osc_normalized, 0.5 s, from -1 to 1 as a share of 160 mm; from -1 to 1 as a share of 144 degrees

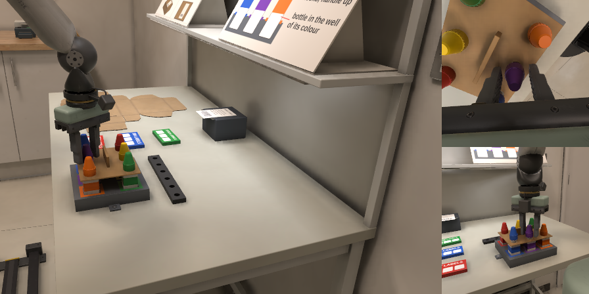R 334 156 92, 0 1 -100, -82 -58 0, 37. Base. Camera 292 -695 465, 37 84 -39, 92 -38 5

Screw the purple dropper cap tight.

[0.000, 0.001, 0.000, -0.001, -0.003, 0.442, 0.33, 0.000, 0.000, 0.000]
